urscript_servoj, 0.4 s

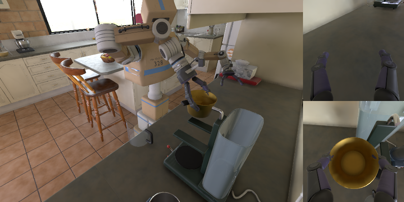R joints 128 46 -110 102 -64 -8 -127, 554 -313 272, 69 4 -72, 5 -100 -1, 97, tips 0 -57 146, 0 57 146. L joints 18 53 2 83 -67 12 123, 480 366 74, 59 -67 -45, -76 -65 -4, 126, tips 0 75 146, 0 -74 147. Torso joints 539. Camera 734 -768 562, -60 59 -54, 71 70 -3
servoj([2.2342, 0.8054, -1.9247, 1.7865, -1.1255, -0.1478, -2.2127]) # right
rq_move(58) # right
set_thumb([0.000, -0.057, 0.146]) # right
set_index([0.000, 0.057, 0.146]) # right
servoj([0.3177, 0.9222, 0.0263, 1.4422, -1.1700, 0.2176, 2.1413]) # left
rq_move(0) # left
set_thumb([0.000, 0.075, 0.146]) # left
set_index([0.000, -0.074, 0.147]) # left
set_torso([0.539])

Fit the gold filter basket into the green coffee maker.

servoj([2.2288, 0.8598, -1.9424, 1.6963, -1.1161, -0.1332, -2.3175]) # right
rq_move(89) # right
set_thumb([0.000, -0.040, 0.147]) # right
set_index([0.000, 0.024, 0.145]) # right
servoj([0.3162, 0.9223, 0.0275, 1.4440, -1.1697, 0.2168, 2.1423]) # left
